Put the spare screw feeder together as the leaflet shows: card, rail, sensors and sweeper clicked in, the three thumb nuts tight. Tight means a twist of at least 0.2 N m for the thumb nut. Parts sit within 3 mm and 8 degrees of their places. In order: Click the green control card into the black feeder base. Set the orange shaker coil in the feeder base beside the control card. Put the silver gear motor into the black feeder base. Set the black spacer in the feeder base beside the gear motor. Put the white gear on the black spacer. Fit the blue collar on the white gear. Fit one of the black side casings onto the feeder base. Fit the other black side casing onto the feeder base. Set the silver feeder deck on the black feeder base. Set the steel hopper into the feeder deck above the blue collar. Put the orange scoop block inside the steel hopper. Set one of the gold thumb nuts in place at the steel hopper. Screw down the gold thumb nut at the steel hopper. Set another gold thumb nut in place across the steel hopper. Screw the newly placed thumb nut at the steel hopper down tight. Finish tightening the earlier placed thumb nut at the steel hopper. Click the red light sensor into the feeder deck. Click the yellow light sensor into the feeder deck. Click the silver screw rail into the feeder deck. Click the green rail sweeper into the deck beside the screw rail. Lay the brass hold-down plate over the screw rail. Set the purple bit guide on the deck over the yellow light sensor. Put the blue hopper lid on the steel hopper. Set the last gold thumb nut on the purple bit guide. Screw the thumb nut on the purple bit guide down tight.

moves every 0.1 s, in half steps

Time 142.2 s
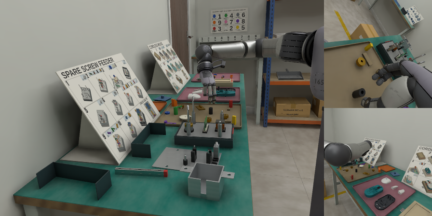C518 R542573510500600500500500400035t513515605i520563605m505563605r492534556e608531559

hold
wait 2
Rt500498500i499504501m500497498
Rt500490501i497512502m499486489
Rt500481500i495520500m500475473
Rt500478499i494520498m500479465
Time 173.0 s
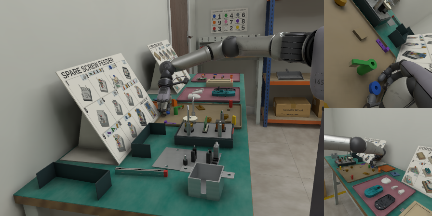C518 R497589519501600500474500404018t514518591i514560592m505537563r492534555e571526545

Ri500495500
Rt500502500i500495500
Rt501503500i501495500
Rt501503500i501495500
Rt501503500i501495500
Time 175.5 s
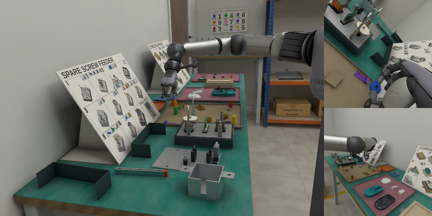C518 R504567499500600500458500409009t515524590i515553591m505537554r492535549e579525550

R541428379498530499500
R540430376498532499500
R540430376498532499500
R541438375498530499500
R541468379497528501500
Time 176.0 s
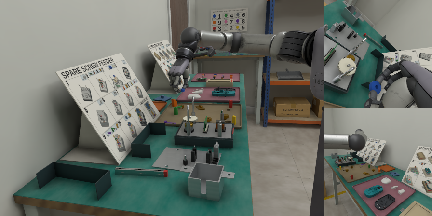C518 R511555477501600500441500419009t515524590i515553591m505537554r492535549e575522548

R538506387497526501500
R529542412498522499500
R520564442498516499500
R510568469498510499500
R507562485500506500500
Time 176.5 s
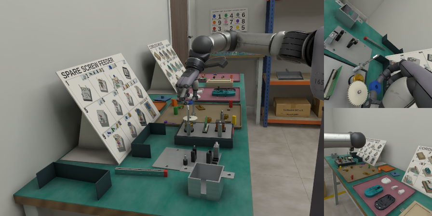C518 R516562460501600499430500428009t515524590i515553591m505537554r492535549e568520543

R504550493500504500500
R502538497
R502528497
R501520498
hold
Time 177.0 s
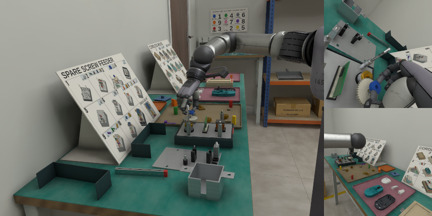C518 R516570459501600499429500430009t515524590i515553591m505537554r492535549e568521542

hold
hold
R501500498
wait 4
R502500501
R501502503
R501504503503500499500
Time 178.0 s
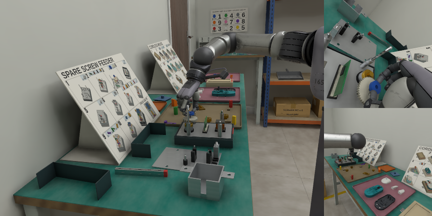C518 R516571460501600499429500430009t515524590i515553591m505537554r492535549e568521542

R502506501
hold
R501504498500500500500
R501504498
Rt500502499r500501499
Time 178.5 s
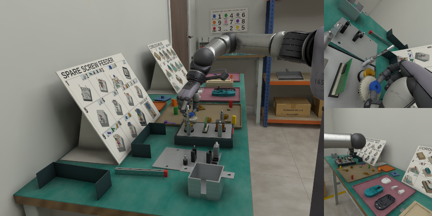C518 R516572460501600500429501430009t515524590i515553591m505537554r492535549e568521542

R499502497
Rm500500501r500501500
R501500498r500500501
R503500499
hold
R502500501
hold
R497502501
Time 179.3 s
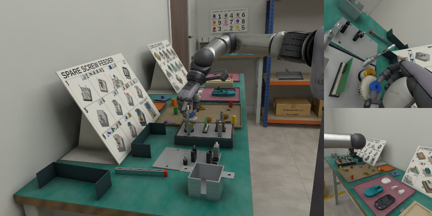C518 R516572460501600500429501430009t515524590i515553591m505537555r492536549e568521542

hold
R497502498
R499502497
hold
R501504498m500500499r500500499
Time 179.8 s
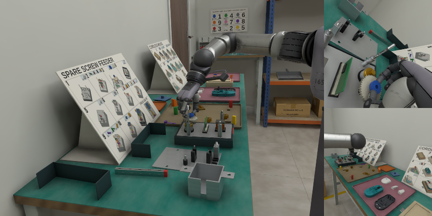C518 R516572460501600500429501430009t515524590i515553591m505537555r492536549e568521542

R501506498
R501508498
R503510499
hold
hold
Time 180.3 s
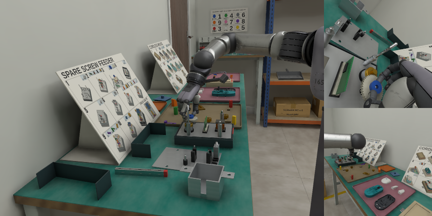C518 R516574460501600500429501430008t515524590i515553591m505537554r492536548e568521542

hold
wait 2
Rt500501500i500497499
Rt500499500i500499500
Rt500498500i500501500
Rt500497500i500503500
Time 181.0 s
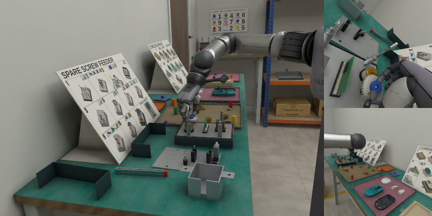C518 R516574460501600500429501430010t515523590i515554592m505537554r492536548e568521542

Rt500496500i500504500
Rt499494501i499506500m500500502r500499502
Rt499495501i499506500m500500505r500499504
Rt498496500i498506500m500500505r500499505
Ri499504500m500500505r500499505
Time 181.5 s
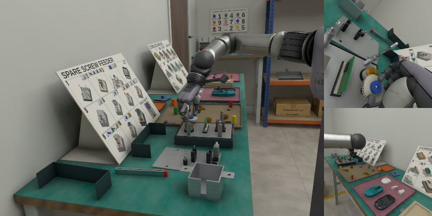C518 R516574460501600500429501430020t514517591i514561591m505537558r492534552e568521542

Rm500500504
R498490499t500501500i500499500e501504503
R498474499t500505499i501495499m500500499r500500499e500504500
R498450499500506500500m500500497r500500497
R497430498500514500500
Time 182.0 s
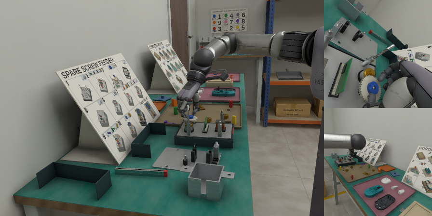C518 R516571460501600500428501430016t514519590i514559590m505537560r492534554e568522542

R489414495500526500500t499499500i499502501m500500502r500500502
R478410491500536500500
R464422487500544500500t500498501
R448444481500548500500
R436472481500548500500
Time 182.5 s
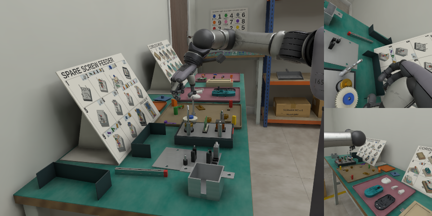C518 R511556459501600500414501450018t514518590i514561591m505537562r492534555e564517538

R433498479499548502500
R435518480501548503500
R436530481501550503500
R436534481501550503500
R436536481501548503500e461502438
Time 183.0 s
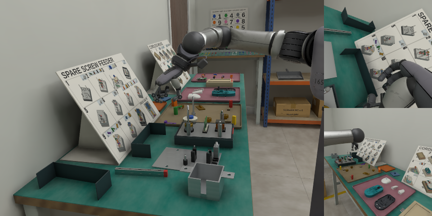C518 R497558455501600499402501482018t514518591i514561591m505537562r492534555e555514527

R435538480502548501500e459510429
R433540479500548500500
R431542478500546500500
R433540479501540503500
R441536482501534503500
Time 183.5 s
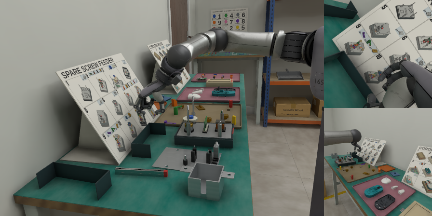C518 R485566451501600499401501512018t514518591i514561591m505537562r492534555e548516512

R450530485501524503500
R466520490501516503500
R481510493
hold
hold
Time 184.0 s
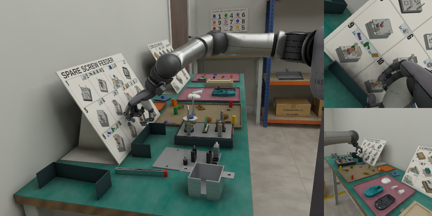C518 R476571449500600500403500526018t514518591i514561591m505537562r492534555e545517503

R503498499500500500500
hold
R503498499
hold
Rt500498503i500503505m500500504
Rt500491510i501512512m499503518
Rt500482513i503523512m499522536
Rt500476510i505524507m500543538
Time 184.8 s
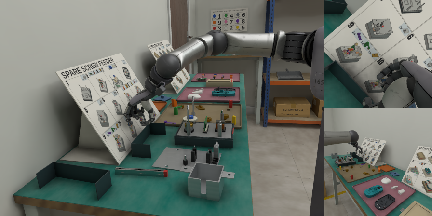C518 R476571449500600500403500526035t514510600i514574603m504540582r492534555e545517503

Rt499480503i505514501m501544524
Ri504505500m501530507
Rm501514500
Rm500509499
Ri501502500
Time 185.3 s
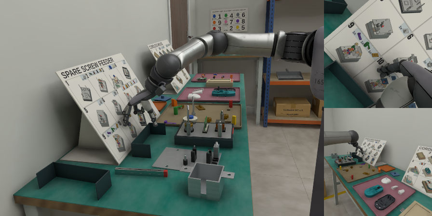C518 R476571449500600500403500526081t513490603i520588605m505586605r492534555e545517503

Rm500503500
Ri501502499
hold
Ri500502499m500502500
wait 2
Ri500503499
R500502500t500513501i500493500m500493500
R500506500t500517501i500489500m500489500
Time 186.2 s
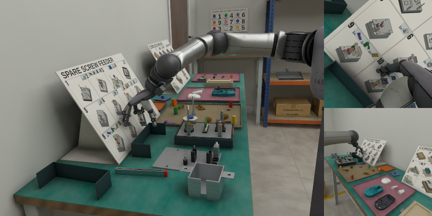C518 R476571449500600500403500526081t513492604i520585606m505588606r492534555e545517503

R500514500t499515501m500489500
R503518499t499513500i500490499m500489499
R502522501t500514500i500489500m500488500
R502526501t500514500i500488500m500488500
R502526501t500512500i500488500m500488500
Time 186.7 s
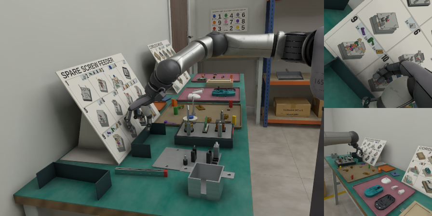C518 R476575449500600500403500526039t513516605i520566605m505568605r492534555e545519503

R502524501t500509500i500488500m500488500
R502520501t500502500i500495500m500489500
R502516501t500503500i500495500m500495500
R503510499t500500499i500499500m500500499
Rt501506499i500496499m500499499r500500499
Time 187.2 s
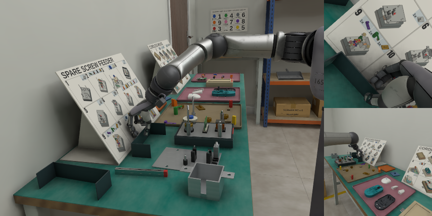C518 R476580450500600500403500526020t512524604i520555605m505557605r492534555e545520503

Rt500501500i500499500m500499500r499500500
Rt500504499i500497499m500496499r500500499
Rt500502501i500496501m500496501r500500501
Ri500496500
Rt500502501i500496501m500497501
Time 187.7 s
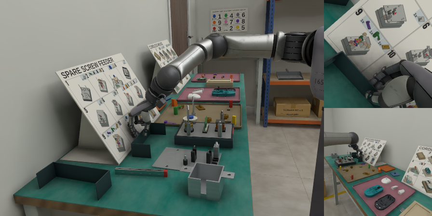C518 R476580450500600500403500526011t513528605i520550605m505552606r491534556e545520503

Rt500505500i500494500m500495500
Rt500505500i500494500m500494500
Rt500505500i500493500m500494500
Rt500505500m500494500
Rt500503499i499498499m500499499
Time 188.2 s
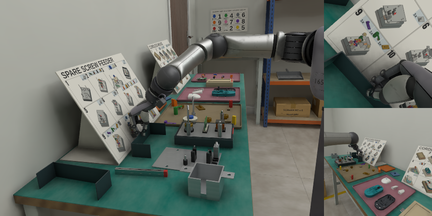C518 R476580450500600500403500526000t513532605i521544606m505545606r491534556e545520503

Rt500507497i498496498m500498498r500500498
Rt501512495i498494497m500496497
Rt501513495r500500497
Ri499493497m499495497
Rr500500498
